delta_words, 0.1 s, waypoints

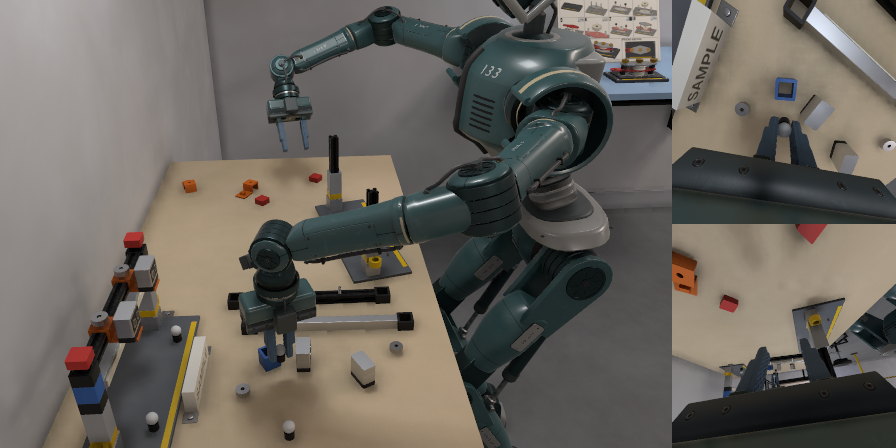R -110 594 1405, 17 76 -63, 96 0 27, 44. L -99 670 731, -2 100 4, 92 1 39, 17. Base. Camera 734, -1 51 86, 100 1 0

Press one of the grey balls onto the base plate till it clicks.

R right 0 tipaway 0 L left 12 up 35 away 50 tipaway 4 ccw 3 tipleft 2 close 17 B500500500
